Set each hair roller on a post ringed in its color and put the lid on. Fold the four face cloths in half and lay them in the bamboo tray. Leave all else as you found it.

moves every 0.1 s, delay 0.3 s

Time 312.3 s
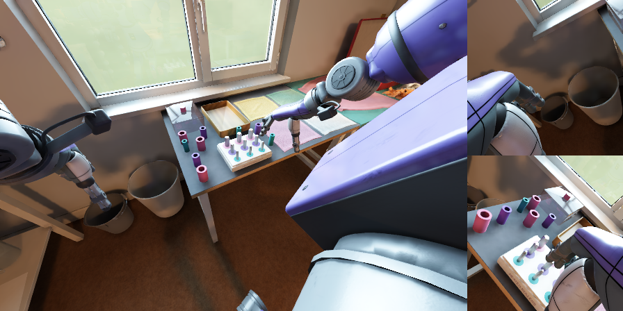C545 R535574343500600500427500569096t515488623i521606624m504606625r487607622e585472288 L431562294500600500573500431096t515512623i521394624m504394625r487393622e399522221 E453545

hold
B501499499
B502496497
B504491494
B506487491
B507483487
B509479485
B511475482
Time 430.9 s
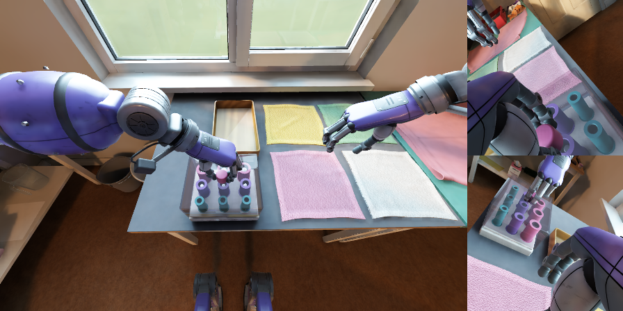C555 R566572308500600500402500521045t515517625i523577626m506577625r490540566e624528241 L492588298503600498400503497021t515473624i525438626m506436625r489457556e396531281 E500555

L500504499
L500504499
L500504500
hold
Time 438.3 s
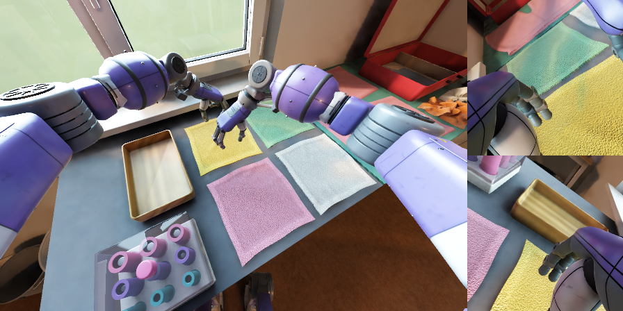C555 R497603339500600499408500461051t515514625i523580626m507580625r490540566e568550297 L481604372501600499408500461051t515486625i524420625m507420625r490460566e428541299 E500555

R499519502500500500500 L499520502
R499515501 L500515502
R499511500e497501500 L500511501
R500509500 L500508500
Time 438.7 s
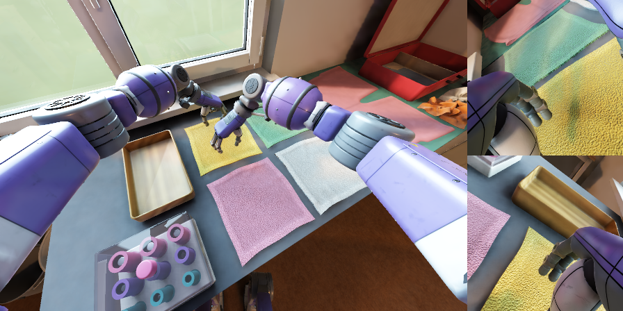C555 R495613341500600500408500461051t515514625i523580626m507580625r490540566e561554297 L480613375500600500408500461051t515486625i524420625m507420625r490460566e437546300 E500555

R501507500 L500507500
R501504500 L500505500t500499500
R500502500 L500503500
Ri501500499
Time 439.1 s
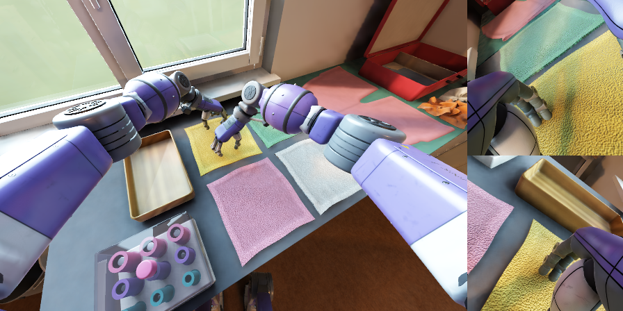C555 R495617341500600500408500461051t515514625i523580626m507580625r490540566e558555297 L480617375500600500408500461051t515486625i524420625m507420625r490460566e442549300 E500555

hold
hold
R501503500 L500504500
R501505500t501499499i500501500 L500506500t500498500
hold
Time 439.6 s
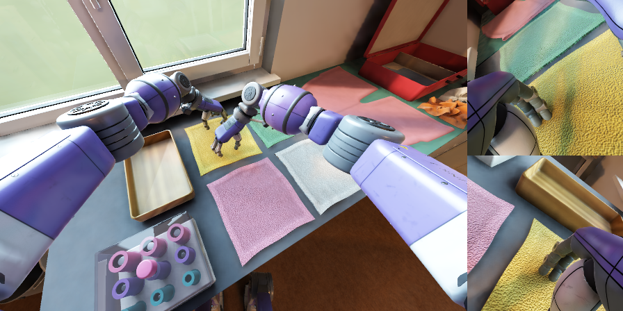C555 R495618341500600500408500461051t515513625i524580625m506580625r490540566e558556297 L480618375500600500408500461051t515487625i524421625m507421625r490460566e443549300 E500555

Lt500497500i499499501m499499501
Ri500501501m500501501
Rt501500501
Rt501503501i500498501m500498501 Lt500495500i500503500m500502501
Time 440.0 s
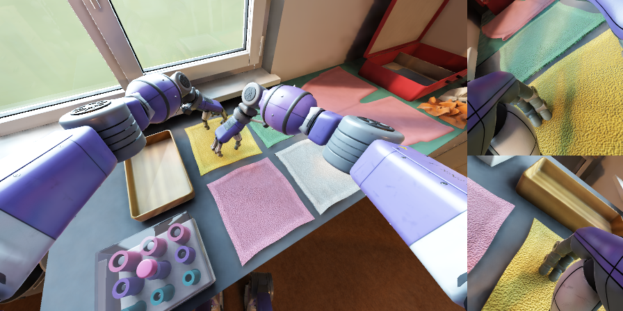C555 R495618341500600500408500461052t515513624i524580625m506580625r490540566e558556297 L480618376500600500408500461051t515487625i524421626m506421625r490460566e444549300 E500555

Rt500505501i500495500m500495500 Lt500494500i500506500m500505500
Ri500495500 L499505500m500505500
R501504501500500500500t500505500i500494500m500495500 L498505500500500500500t500499500i500507500m500506500
Ri500494500m500495500 L498505500500500499500i500507500m500506500
R501504500499500500500t500505500i500494500m500495500 Li500508499m500506499
R501503500t500501500i500493500m500495500 Li500508499m500506499
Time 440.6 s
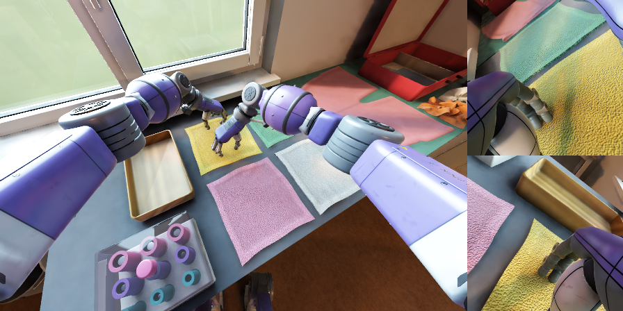C555 R494618341499600500408499461049t515514625i524577626m506577625r490540566e558556297 L480618376501600500408501461046t515486625i524425626m506425626r490460566e444549300 E500555

Ri500493500m500495500 L498504499500500500500i500508500m500506500
Ri500492500m500495500 Li500506500
Ri500492499m500494500 Li500507500m500505500
Ri500491499m500494500 Li500508499m500506500
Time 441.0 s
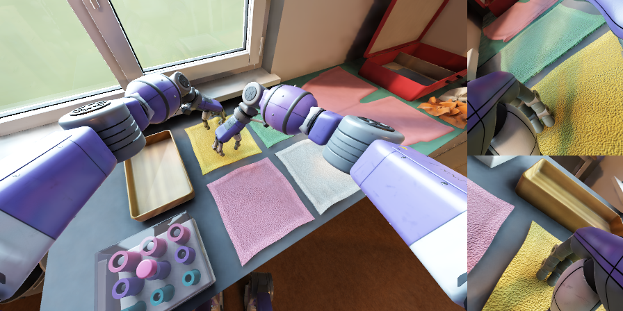C555 R495618341499600500408499461043t515514625i524572626m507573625r490540566e558556297 L480618376502600500408502461040t515487625i524432626m506431625r490460566e444550300 E500555

Ri500491499m500494500 Li500508499
Rm500494500 Li499508499m500505500
Ri499493500m500494500 Li499507500m500506500
Ri499494500m500494500 Li499507500m500506500
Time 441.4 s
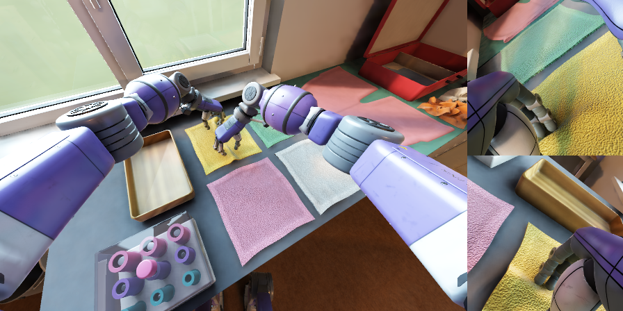C555 R494618341499600500408499461037t515514625i524564626m507567626r490540566e558556297 L480618376502600501408502461034t515486625i524438626m506437625r490460566e442550300 E500555

Ri500493499m500494499 Li500508499m500506500
Ri500492499m500494500 Li500508498m500506500
Ri500493499m500494500 Lm500507499
Ri500494499m500494500 Lm500507499
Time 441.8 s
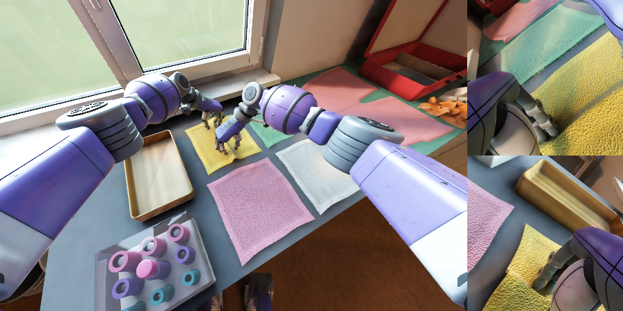C555 R494618341499600500408499461029t515514625i524557626m507559626r490540566e558556297 L480618376502600501408502461026t515486625i524446627m507444626r490460566e442550300 E500555

Ri500495498m499493499 Lt501488499i499504499m499504498
Rm499493499 Lt502477497i497508497m499507496r500499498
Rt500512499i499498499m499497498 L499504500t503467492i495511495m498511493r500500497
Rt501523496i497495498m499494496r500500498 Lt502468491i496510495m498512494r500500497
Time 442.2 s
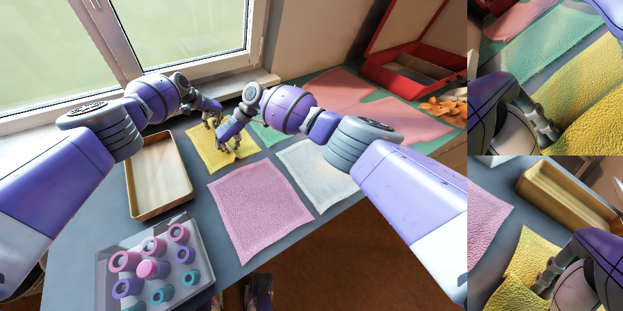C555 R494618341499600500408499461023t515514625i524550626m507554626r490540566e558556297 L480618376502600501408502461020t515486625i524453625m507450626r490460566e442550300 E500555

Rt503533492i496490496m499490494r500500497 Lt502473491m498509496r500500497
Rt503530491i496489495m499489494r500500497 Lt502472491r500500497
Rm499490495r500500497 Li497510495r500500497
Rt503526491m499489495r500500497 Lr500499497
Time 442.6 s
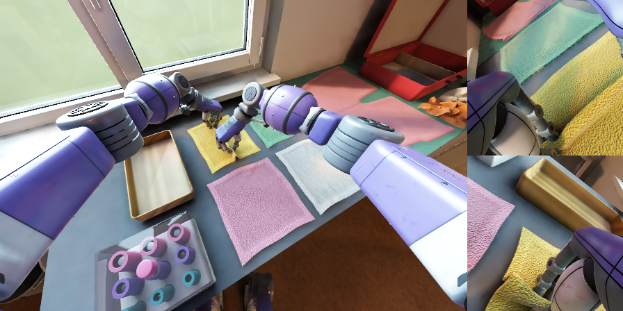C555 R495618341499600500408499461004t515527623i522544623m505546623r490540564e558556297 L480618375501600500408501461001t516473624i522457623m506458622r490460562e442550300 E500555

Rr500500497 Lt502472490r500499497
R500499500500498500500t503527491r500501497 L500500500500498500500
R500495500500497500500r500501497 L500496501500497500500i496509495r500499498
R500491500500496500500t503527490 L500492501500496500500m498508495
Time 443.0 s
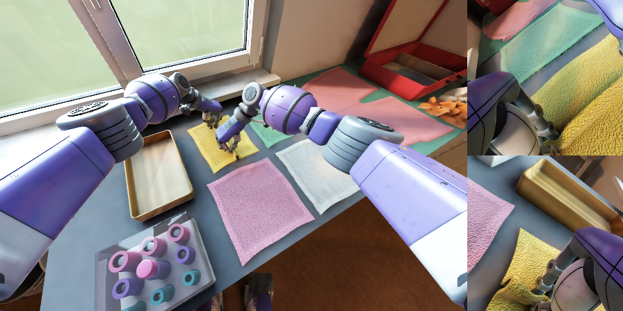C555 R495618341499600500408499461000t515529623i523544623m506544623r490540560e558556297 L480618376501600500408501461000t516472624i523457623m506458622r490459558e443550300 E500555

R500488499500496500500t503527490r500501498 L501489501500496500500r500499499
R499488499500496500500 L501488501500496500500i496511494r500499499
R499488500500496499500r500501499 L501487501500495501500t503473490
R499487499500496499500r500501499 L501488500500496501500i496511495e489490501
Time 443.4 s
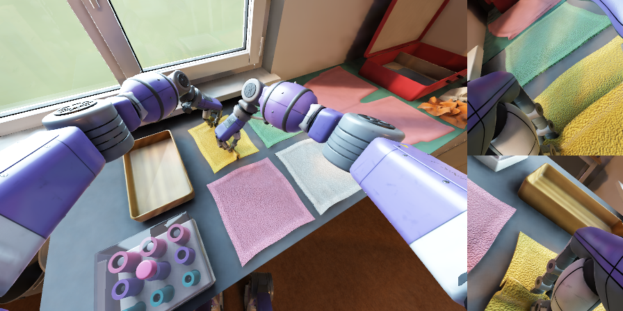C555 R495615341499600500410499456000t515530624i523544624m506544624r490541557e558555297 L480615375501600500410501456000t515471624i522455624m506458623r490458556e438549299 E500555

R500487498 L501488500i495509496e492489501
R501487499500499500500 L501487499
R500487498 L501487498499500500500t503472490
R500484497499501500500 L502483498
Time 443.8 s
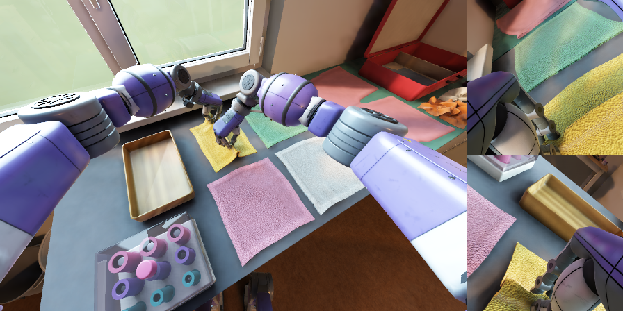C555 R494611341500600500413500451000t515530624i523544624m506544624r490543556e557552298 L480611376500600500413500451000t515471624i524456623m506458623r490457555e433546299 E500555

R501481497 L503481498500501500500
R501479497500502500500 L502480497500502500500
R499479495500502500500e511489501 L502479496500502500500
R499481492500502500500 L501480493500502500500
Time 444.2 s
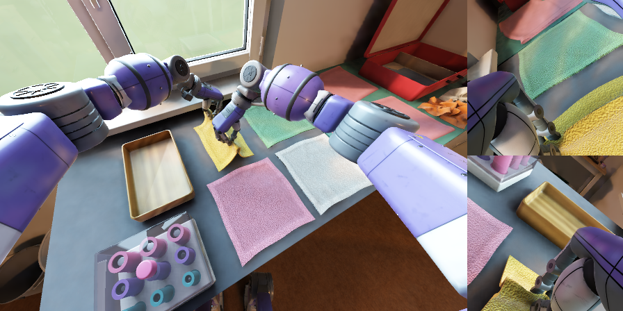C555 R494604340500600500413500451000t515530624i523544624m506544624r490543555e559550299 L481604375500600500413500451000t515471624i524457623m506458623r490457555e430541300 E500555

R498483489 L500483490500502500500
R497484486500501500500 L499484487
R496487485 L497486486499501500500
R497490488499501500500 L497490488499501500500
